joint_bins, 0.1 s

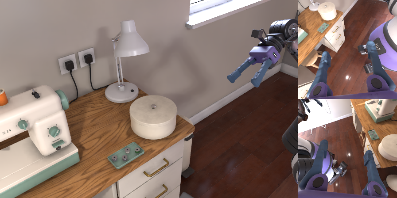R joints 105 130 -53 124 -32 86 1, 206 -417 1106, 62 58 -53, 41 -81 -42, 100. L joints 76 31 -39 108 -67 89 -10, 394 52 1068, -15 -76 -63, -99 8 14, 100. Torso joints 89. Camera 424 331 1566, 8 -80 -59, -100 -9 -1

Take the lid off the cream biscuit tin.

130 129 125 129 127 128 127 255 126 128 128 129 127 128 128 255 122
